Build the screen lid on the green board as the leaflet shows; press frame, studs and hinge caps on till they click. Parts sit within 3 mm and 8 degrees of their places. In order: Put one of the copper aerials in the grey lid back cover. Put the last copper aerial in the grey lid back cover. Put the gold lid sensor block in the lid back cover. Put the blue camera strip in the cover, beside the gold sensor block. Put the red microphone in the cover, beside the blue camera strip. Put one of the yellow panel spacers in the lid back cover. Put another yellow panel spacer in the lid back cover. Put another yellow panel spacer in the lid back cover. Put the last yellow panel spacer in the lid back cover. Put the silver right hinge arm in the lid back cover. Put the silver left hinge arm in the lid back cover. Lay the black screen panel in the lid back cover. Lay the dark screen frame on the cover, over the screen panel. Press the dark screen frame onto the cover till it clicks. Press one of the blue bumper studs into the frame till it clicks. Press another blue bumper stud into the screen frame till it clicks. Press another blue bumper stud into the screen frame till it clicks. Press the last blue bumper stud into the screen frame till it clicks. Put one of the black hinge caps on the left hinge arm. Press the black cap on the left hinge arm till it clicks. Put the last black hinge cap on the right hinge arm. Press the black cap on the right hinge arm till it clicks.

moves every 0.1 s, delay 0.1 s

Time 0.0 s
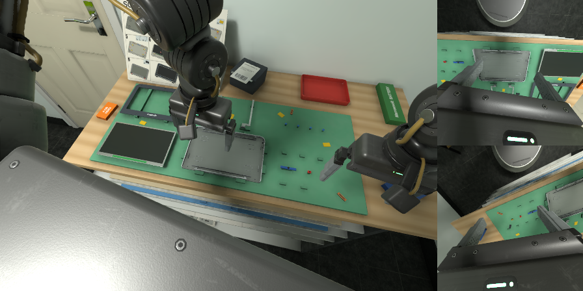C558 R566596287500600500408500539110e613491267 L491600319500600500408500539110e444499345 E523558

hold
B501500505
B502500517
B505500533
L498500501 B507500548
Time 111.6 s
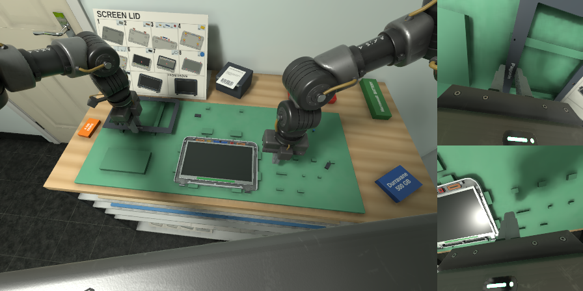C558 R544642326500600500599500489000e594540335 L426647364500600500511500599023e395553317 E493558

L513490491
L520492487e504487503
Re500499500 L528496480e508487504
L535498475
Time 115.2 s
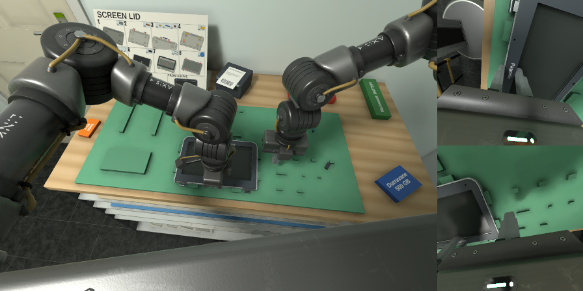C558 R544642326500600500599500489000e594540336 L497650313500600500511500599031e444554325 E493558

hold
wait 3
R496501500 L500493500
R491503501 L499487501500501500470
R483507502 L496490504500503500500
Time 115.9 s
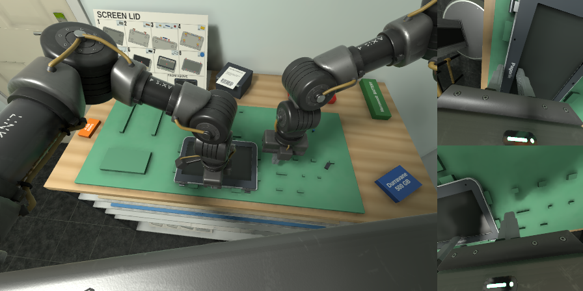C558 R543642326500600500599500489000e593541336 L497649313500600500511500599030e444553325 E493558

R475510502 L491495507500505500500
R471510503e468508508 L481499514500510500500
R472508503e471504507 L472500521500515500500
R479507502 L464500528500520500500
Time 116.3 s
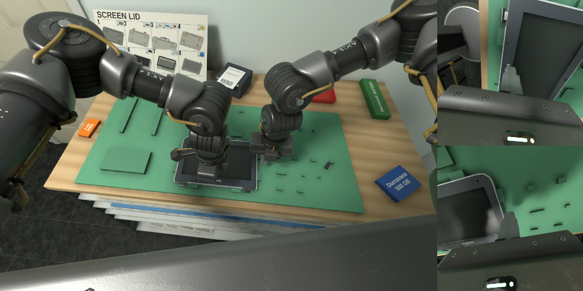C558 R534645327500600500599500489000e583544339 L492646316500600500520500598000e439550326 E493558

R487507501 L459500532500523500500
R495505500 L461502530500521500500
L469502526500518500500
L478505518500513500500
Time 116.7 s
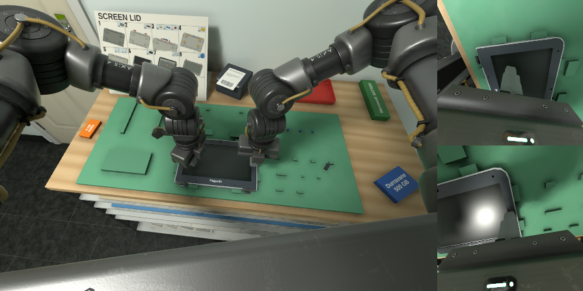C558 R528650328500600500599499489000e577547340 L477647329500600500548500588000e425548325 E493558

L487507511500508500500
L494505504
hold
hold
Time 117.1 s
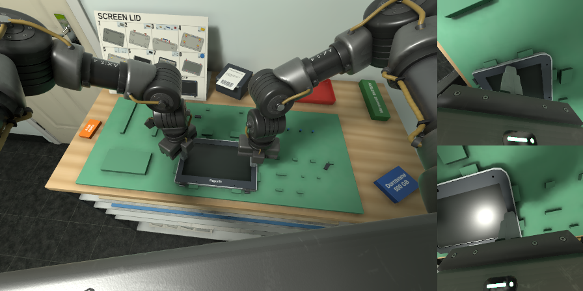C558 R528650328500600500599500489000e577547340 L470650334500600500559500581000e419548325 E493558

hold
hold
R500503500 L500504500
R500507500 L500507500
R499507500 L500507500
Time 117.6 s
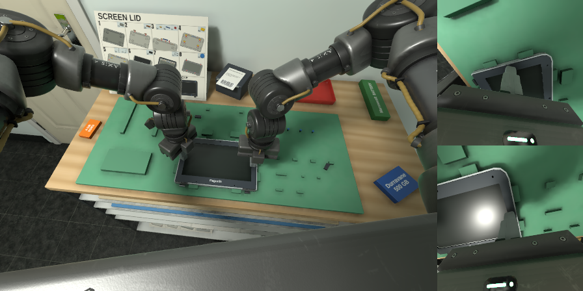C558 R528651328500600500599500489000e577547340 L470651334500600500559500581000e419549325 E493558

R499505501 L500505500
R499505501 L501506500
R499506501
hold
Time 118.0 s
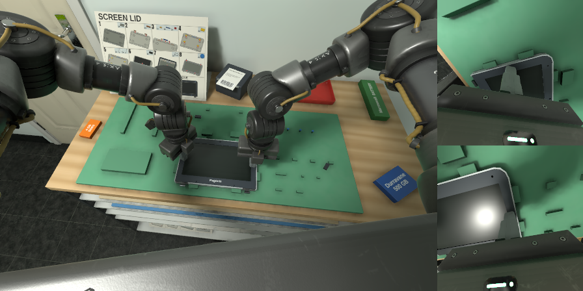C558 R528651328501600500599499489000e577549341 L470651335500600500559500581000e420550325 E493558

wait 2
R499503501 L501504500
R499500501 L501500500
R499495501 L501496500
R500491500 L500491500
R500492499 L500492499
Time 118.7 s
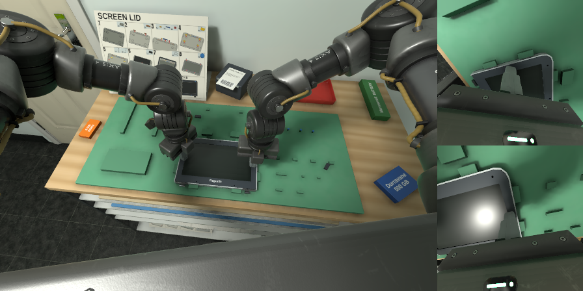C558 R527650328500600500599500489000e577548340 L470650334500600500559500581000e420549324 E493558

hold
hold
hold
hold
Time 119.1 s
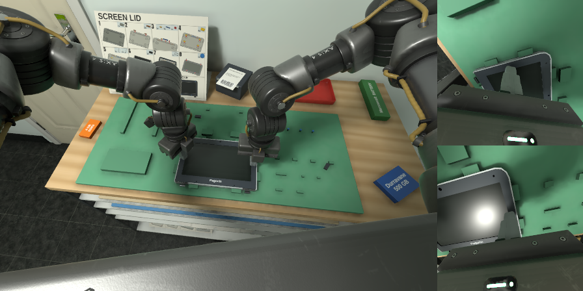C558 R527648328500600500599500489000e577546340 L470648334500600500559500581000e419548325 E493558

hold
R503493504500500500520 L495494500501503500500
R507488509 L489487501501506500500
R512488518 L480479502500511500500
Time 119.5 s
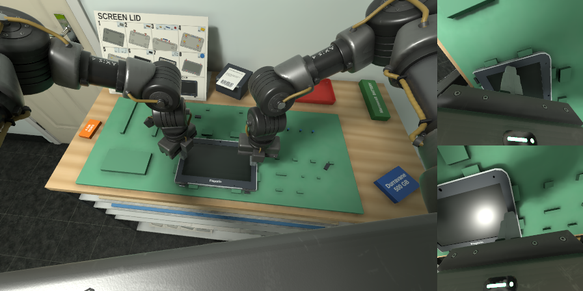C558 R528648328500600500599500489000e578546340 L470648334500600500560500580000e418547324 E493558

R518492527 L472477502499516500500
R525496537 L460484505500522500500
R530499545e526494493 L451494506500528500500e463485487
R532500549e523495493 L445499506500531500500
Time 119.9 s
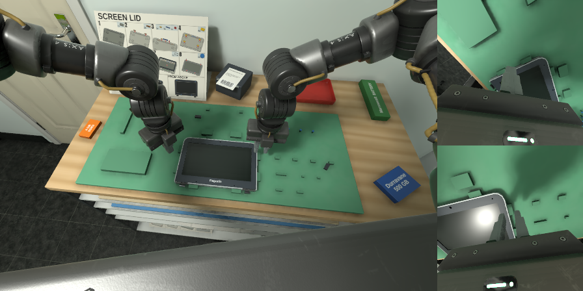C558 R535644339500600500599500489020e587542338 L458640336500600500577500564000e407539322 E493558

R532501548e515497495 L442500506500532500500
R528505541 L442500505500532500500
R521508532501500500500 L448499506500530500500e465498481
R515511521 L456500504500525501500e471503483
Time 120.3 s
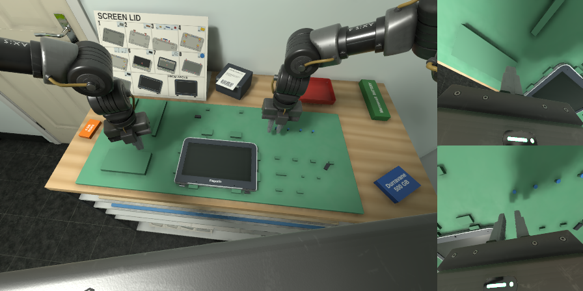C558 R549645359500600499599500489020e594541336 L434639338500600500597500523000e390534314 E493558

R510509513 L465500504500520501500e478502486
R504506506 L477500502500514500500
L486500501500508500500
R500500500 L493500500500504501500
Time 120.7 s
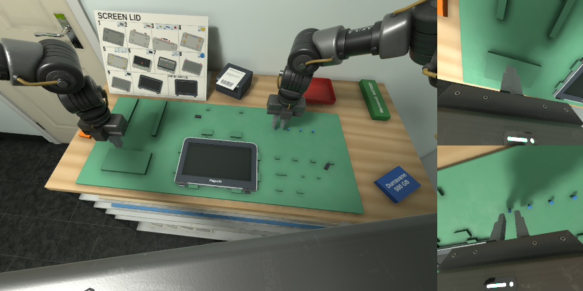C558 R553648365500600500599500489020e594543336 L419639340500600500600500492000e380535307 E493558

hold
L501500500500500500500
hold
hold
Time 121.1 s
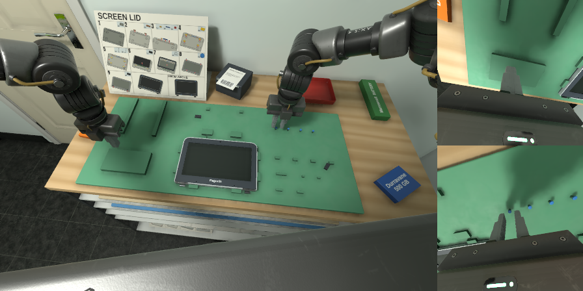C558 R553648365500600500599500489020e594543336 L417639340500600500599500489000e379535307 E493558

R500504500
R500509500
R500509499
R500506499
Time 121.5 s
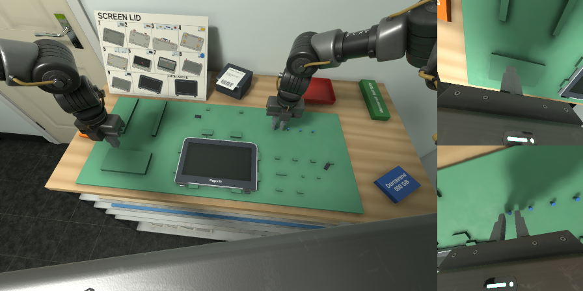C558 R553650366500600500599500489020e594545336 L417639340500600500599500489000e379535307 E493558

hold
R500501500
R500500500500500500480
hold
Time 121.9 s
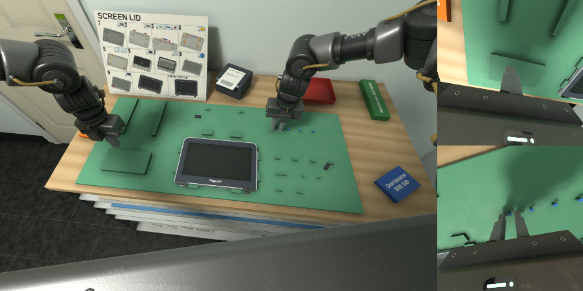C558 R553652365500600500599500489020e593546336 L417639340500600500599500489000e379535307 E493558

hold
hold
hold
hold
R500493500
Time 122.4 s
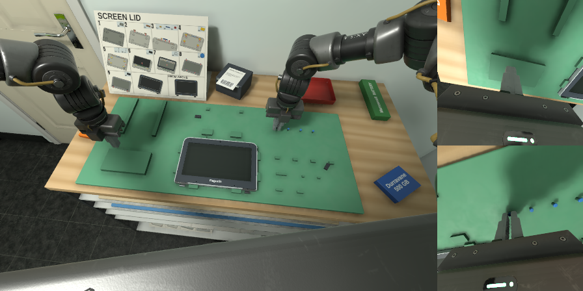C558 R553652365500600500599500489006e593546336 L417639340500600500599500489000e379535307 E493558

R499486500
R496484499
R490487498
R481489496
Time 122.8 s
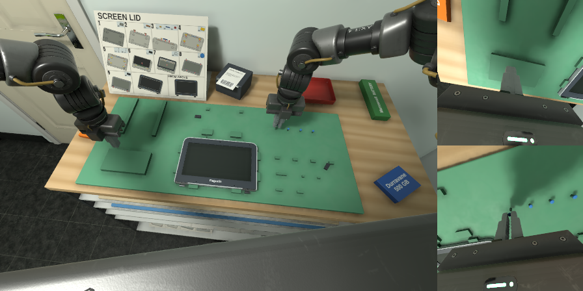C558 R552646365500600500599500489006e594543336 L417639340500600500599500489000e379535307 E493558

R471492494
R460495493
R452499492e462500509
R446500490
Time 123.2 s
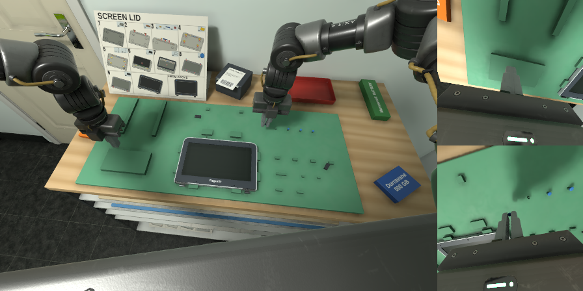C558 R538644363500600500599500489006e586542338 L417639340500600500599500489000e379535307 E493558

R441500489
R441500489
R440500490
R441500489
